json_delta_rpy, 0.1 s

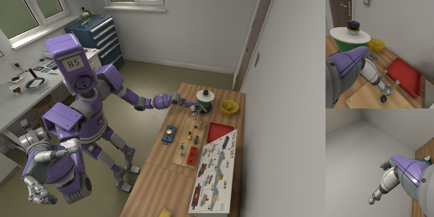R 410 -428 628, 97 20 16, 19 -98 8, 96, tips 15 -12 123, 21 106 124, 4 106 125, -13 107 122. L 656 337 83, 65 -43 -63, -55 -84 1, 71, tips 15 12 123, 15 -105 124, 6 -44 74, -10 -41 66. Base. Camera 728 -493 1009, -28 63 -72, 94 34 -7

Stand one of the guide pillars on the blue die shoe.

{"left": {"grip": 0.68, "thumb": {"thumb_x": -0.2, "thumb_y": -3.2, "thumb_z": 1.0}, "index": {"index_x": 0.0, "index_y": 10.3, "index_z": 0.9}}}
